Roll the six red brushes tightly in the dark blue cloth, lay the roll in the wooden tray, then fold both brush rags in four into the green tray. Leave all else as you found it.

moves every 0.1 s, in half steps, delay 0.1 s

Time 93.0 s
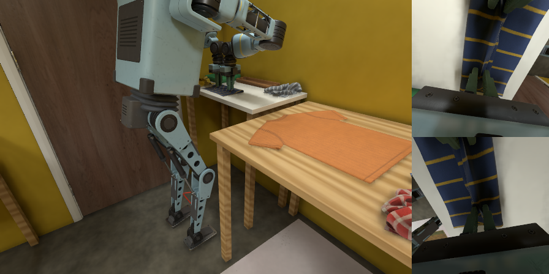C526 R531581555500600500585500552013e567511489 L516579582500600500415500448013e464481618

R505478503500500500524 L504478502500500500524
R505484503 L505484503
R505492503500500500529 L505492503498500501529
R505496503 L505496503
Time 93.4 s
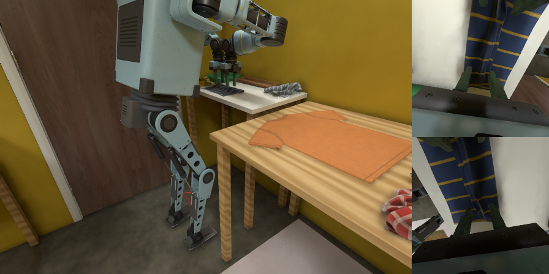C526 R532577556500600500585500552045e569508490 L517576582500600500415500448045e463479619

R505496503500500500518 L507496505500500500518
R505496503
R504498502 L504498502
hold
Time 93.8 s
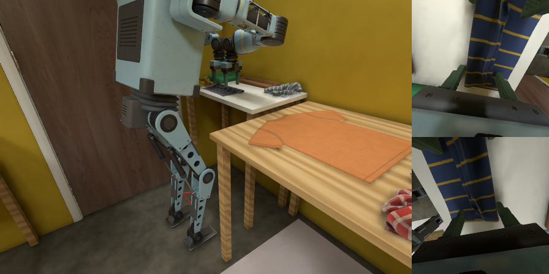C526 R533577556500600500585500552070e569507490 L518575583500600500415500448070e463478618

hold
R500500500
L500500500
R500500500500500500497 L500500500500500500497
R500502500 L499502498
R499504498500500500497 L497504500500500500497
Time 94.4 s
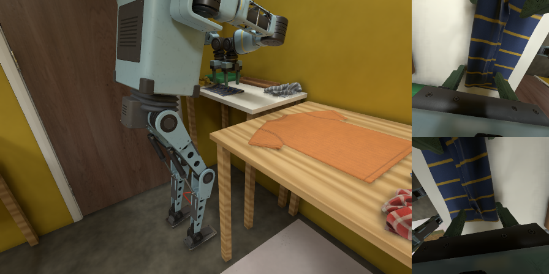C526 R533577556500600500585500552067e569507490 L518575583500600500415500448067e463478618

R496506498 L496506498500500500497
R496506498500500500497 L495506497
R496508498 L493506495500500500497
R499508498500500500497 L495508497
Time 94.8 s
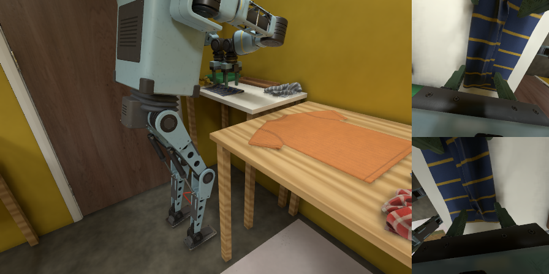C526 R532578556500600500585500552061e569508490 L517576582500600500415500448061e463479619

R499508498 L495510497500500500497
R497508500500500500497 L496510498
R497510500 L497508500500500500497
R499510498500500500497 L499510498
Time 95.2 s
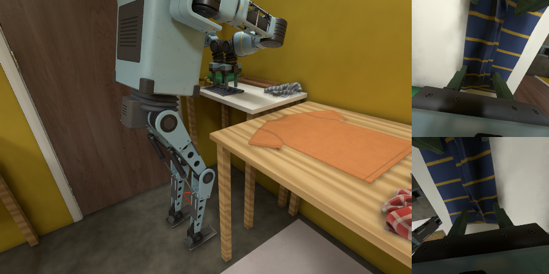C526 R532580556500600500585500552055e568509490 L516578582500600500415500448055e463480619

R500512500 L500512500500500500497
R500512500500500500497 L500510500e507500496
R500510500 L500508500500500500497
R500506500500500500497 L500506500
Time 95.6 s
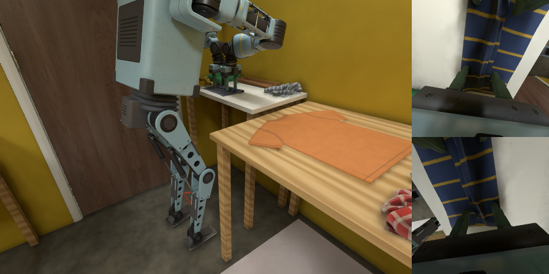C526 R532582556500600500585500553049e568510490 L516580582500600500415500448049e464481618

L500504500500500500497
R500502500500500500497
L500500500500500500497
R500500500500500500497
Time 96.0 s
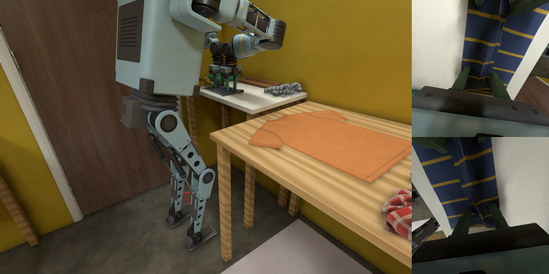C526 R532583556500600500585500553043e567510490 L516581582500600500415500448043e464481618

L500500500500500500497
R500502500500500500497
L500500500500500500497
R500500500500500500497
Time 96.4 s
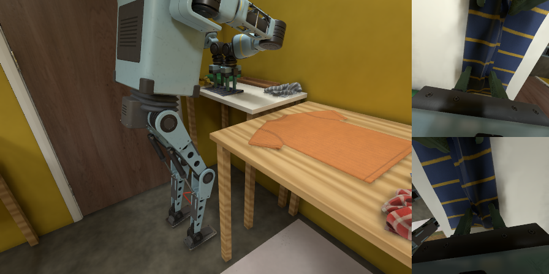C526 R532583556500600500585500553037e567510490 L516581582500600500415500448037e464481618

L500502500500500500497
R500502500500500500497
L500500500500500500497
R500500500500500500497
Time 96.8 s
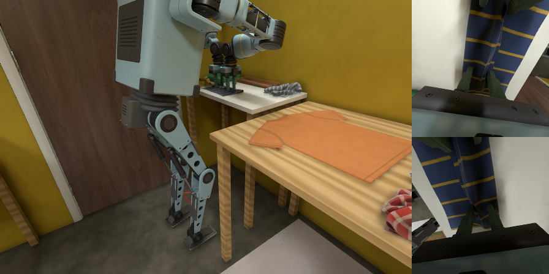C526 R532583556500600500585500553031e567510490 L516581582500600500415500448031e464481618

L500500500500500500497
R502502499498500501497
L500500500500500500497
R500500500500500500497
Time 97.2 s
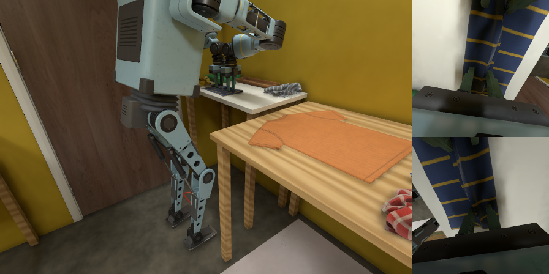C526 R532583556500600500585500553025e567510490 L516581582500600500415500448025e464481618

L500500500500500500497
R500500500500500500497
L500500500500500500497
R500500500500500500497
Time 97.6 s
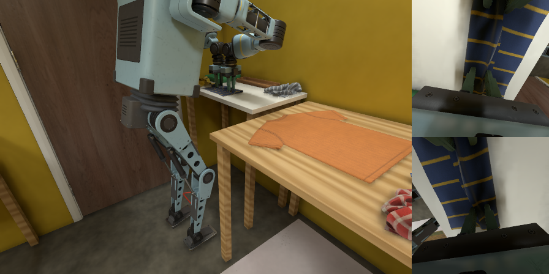C526 R532583556500600500585500553019e567510490 L516581582500600500415500448019e464481618

L500500500500500500497
R500502500500500500497
L500500500500500500497
R500502500500500500497
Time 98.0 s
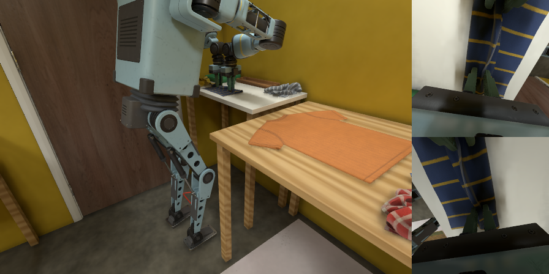C526 R532582556500600500585500553014e567510490 L516581582500600500415500448014e464481618

L500502500501500502497
R500502500500500500497
L500502500500500500497
R500502500500500500497
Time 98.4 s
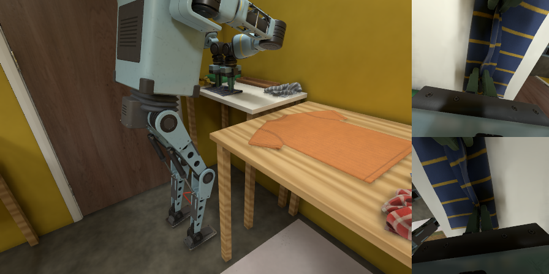C526 R532583556500600500585500553006e567510490 L516581582500600500415500448005e464481618

L498502501498500501497
hold
hold
L500500500
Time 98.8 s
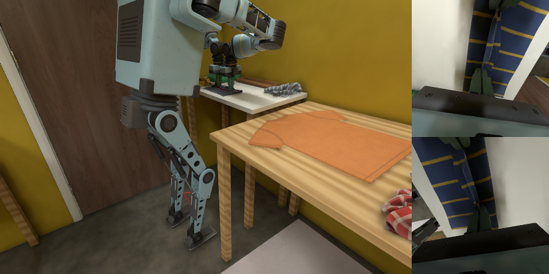C526 R532583556500600500585500553002e567510490 L516581582499600500415499448002e464481618

R500502500500500500507
L500500500502500499507
hold
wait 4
R503498500 L501498502
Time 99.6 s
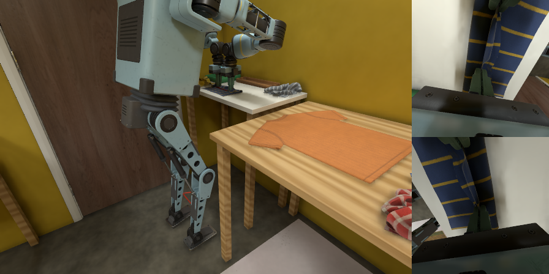C526 R532583556500600500585500553002e567511489 L516581582500600500415500448002e464481618

R504492502 L505492503
R505486503 L507486505
R505484503 L507484505
R505482503 L508482506
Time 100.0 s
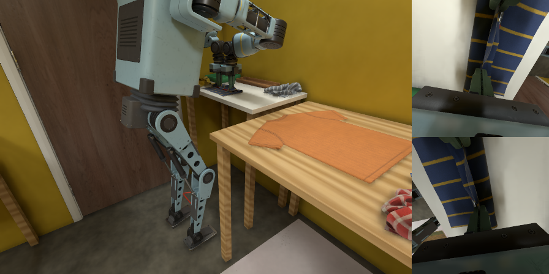C526 R533580556500600500585500553002e568510489 L517579582500600500415500448002e464480618

R504482502 L508482506
R503486503 L507486505
R503490503 L505490503
hold
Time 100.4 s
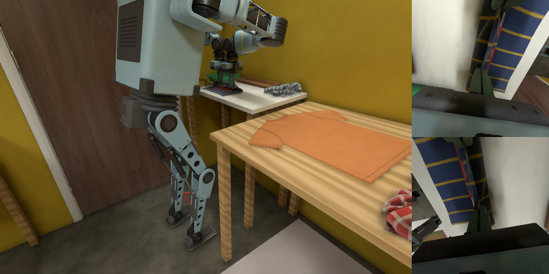C526 R533577557500600500585500553002e569508490 L518575583500600500415500448002e464479618

hold
hold
R499502498 L497502497
R496504495 L495504497
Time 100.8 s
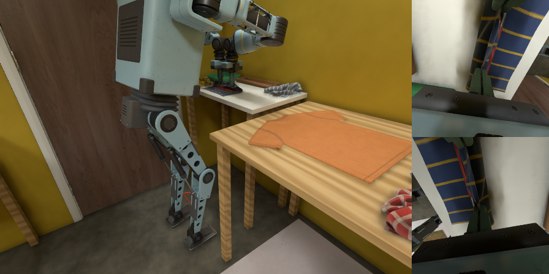C526 R534577557500600500585500553002e569508490 L518575583500600500415500448002e464478618

R493508495 L493508495
R491510495 L492510494
R491512495 L491512495
R493512495 L492514496
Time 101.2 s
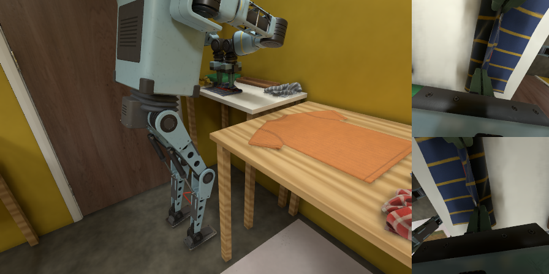C526 R532578556500600500585500553002e568509489 L517576582500600500415500448002e464479618

R493514495 L493514495
R495514497 L495514497
R496512498 L496512498
R499508498 L499508498
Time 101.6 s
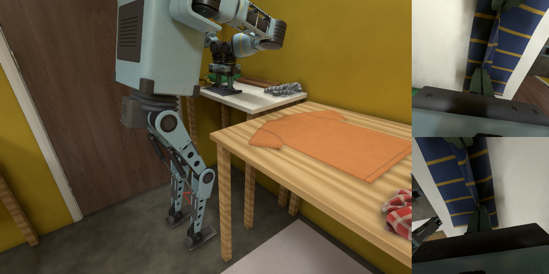C526 R531581555500600500585500553002e568510489 L515580582500600500415500448002e463481618

hold
hold
hold
R500500500500500500513 L500500500498500501513
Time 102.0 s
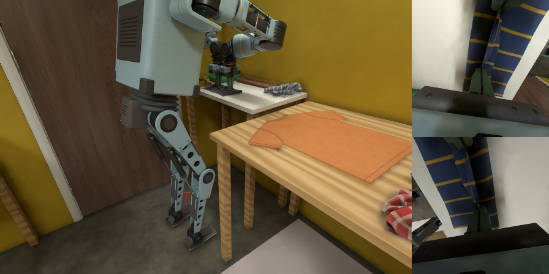C526 R530582555500600500585500553002e568511489 L515580581500600500415500448002e464482618

hold
hold
hold
hold
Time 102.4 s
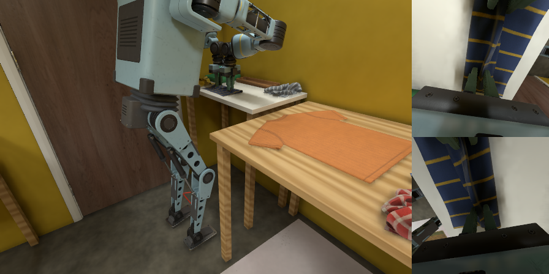C526 R530582555500600500585500553015e568511489 L515580581499600500415499448015e464482618

hold
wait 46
R496500498 L496500498
R493500495 L492500496
R488500492 L486500493
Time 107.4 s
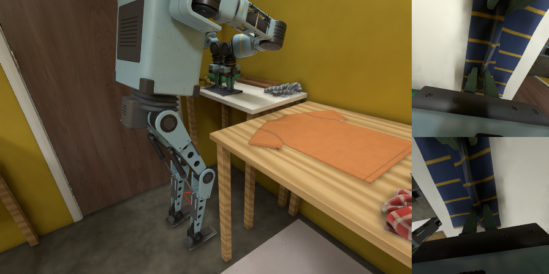C526 R530582554500600500585500553015e567511489 L515580581499600500415499448015e463482618

R485500489 L484500490
R483502489 L483500489
R483502489e500498503 L483500489
R483500489 L483500489e487510506
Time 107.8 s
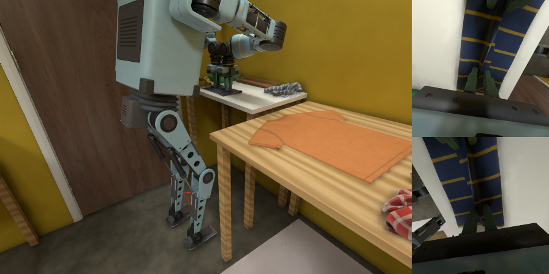C526 R527582553500600500585500553015e567512489 L512580579500600500415499448015e462482619

R484496490 L484498490e484514506
R488488492 L488488492
R492478494 L493478495
R497476497 L495476497
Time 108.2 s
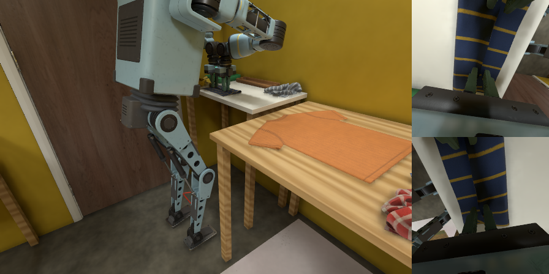C526 R524581550500600500585500553015e568511489 L509579577500600500415500448015e460483620

R499480498 L499478498
R500488500
hold
hold
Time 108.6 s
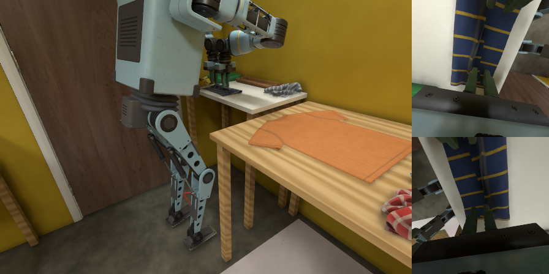C526 R523577550500600500585500553015e568509489 L508575577500600500415500448015e458480621

hold
R504502505500500500503 L507500505502500499503
R509504508500500500508 L516502510502500499506
R516506510 L523506515
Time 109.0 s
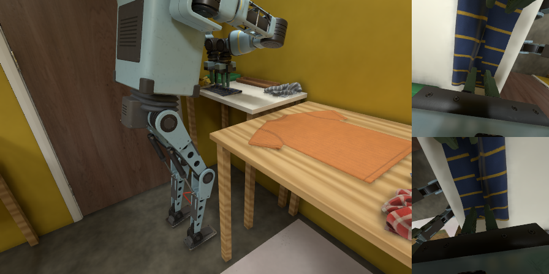C526 R524577551500600500585500553023e568509489 L510575578500600500415500448021e459481620

R520508512 L527510517
R516512510 L520512512
R508514506 L511516507
R501516502 L503516503
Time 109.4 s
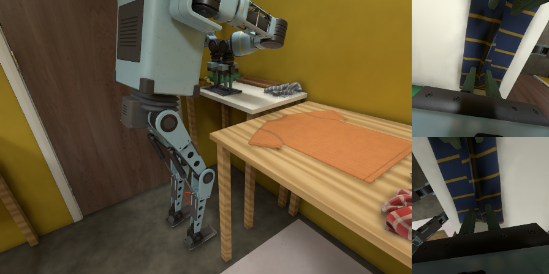C526 R527579553500600500585500553023e568509489 L514577580500600500415500448021e461482620

R501516502 L500514500
R500512500 L500512500
R500508500 L500510500
hold
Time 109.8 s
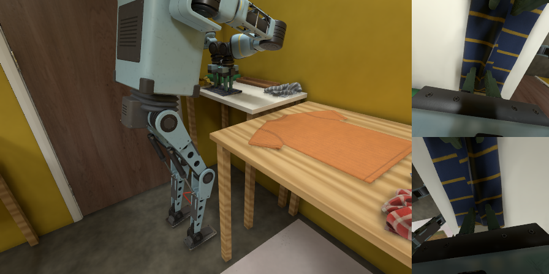C526 R528582553500600500585500553023e567511489 L514580580500600500415500448021e461484619

hold
hold
R500500500500500500495 L500500500500500500495
hold
R500500500500500500495 L500500500500500500495
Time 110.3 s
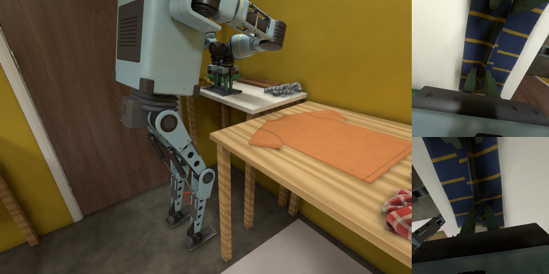C526 R528582553500600500585500553018e567511489 L514580580500600500415500448016e461484619

hold
R500500500500500500496 L500500500500500500497
hold
R500500500500500500497 L500500500500500500497
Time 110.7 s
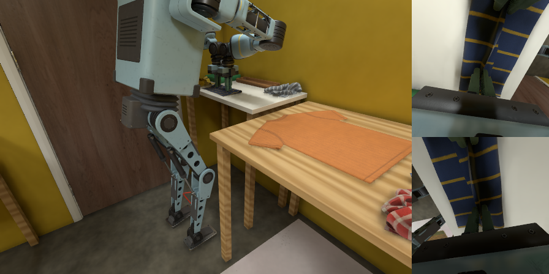C526 R528582553500600500585500553009e567511489 L514581580500600500415500448006e461484619

hold
R500500500500500500497
hold
hold
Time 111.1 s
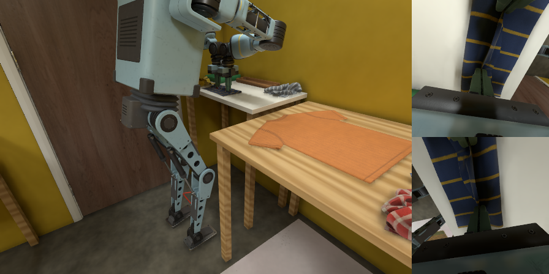C526 R528582553500600500585500553002e567511489 L514580580500600500415500448002e461484619

R500500500500500500505 L500500500500500500505
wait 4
R503496500 L503494503
R505490503 L505488503
R508482506 L509482505
R512478508 L511480507
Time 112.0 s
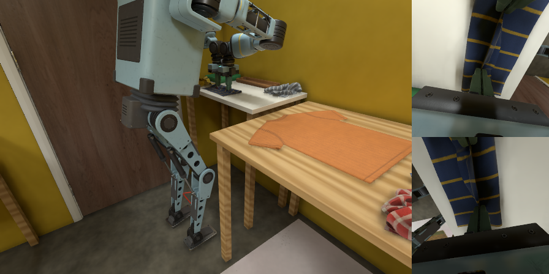C526 R528581553500600500585500553002e568510489 L515579581500600500415500448002e461484619

R516478510 L513480510
R517482511 L517482511e504486499
R520486512 L519484513e509486498
R522488513 L519488513
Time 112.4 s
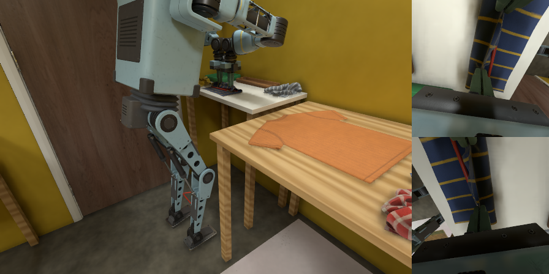C526 R532576556500600500585500553002e569508489 L518574583500600500415500448002e462481619

R523488515 L519490513
R521488516 L519490513
R520492515 L519492513
R522492513 L520492512
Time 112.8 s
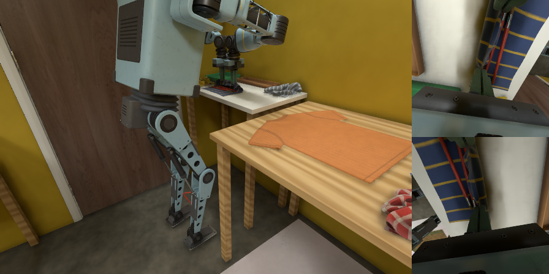C526 R537574559500600500585500553002e569506490 L523572586500600500415500448002e463480618

R519492513 L516492510
R513494510e500488506 L511494507
L505496503
hold
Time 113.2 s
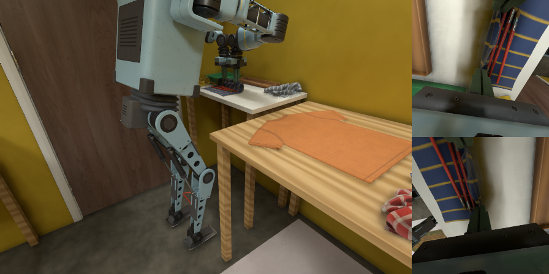C526 R540572561500600500585500553002e569504491 L525571588500600500415500448002e464480618

L500502500
hold
hold
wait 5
R505502503 L504502502
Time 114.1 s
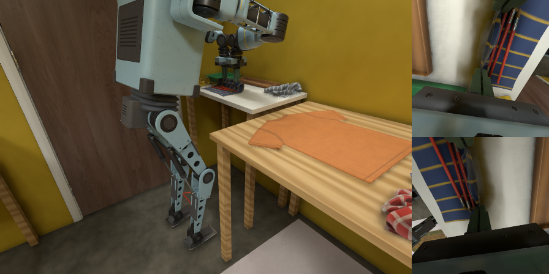C526 R540573561500600500585500553002e569504491 L525571588500600500415500448002e464479618

R511502507 L508504506
R517504511 L515506511
R521506516 L519506513
R521508516 L520508512
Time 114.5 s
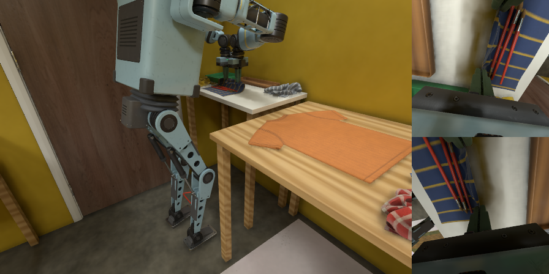C526 R543573563500600500585500553002e569504491 L528572589500600500415500448002e465480617

R523508515 L520508512
R523510515 L520510512
R520512515 L519512513
R520514515 L517514511
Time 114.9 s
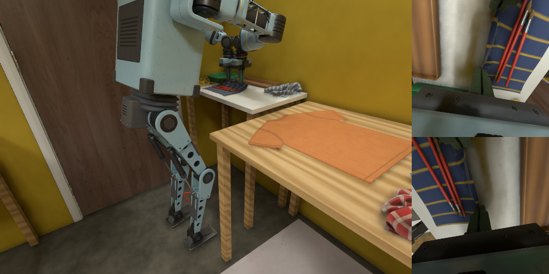C526 R549576566500600500585500553002e567505493 L533574593500600500415500448002e468483615

R520516515 L516516510
R519518513 L516518510e514510491
R517518511 L515520511e514510491
R516520510 L513522510e511514491
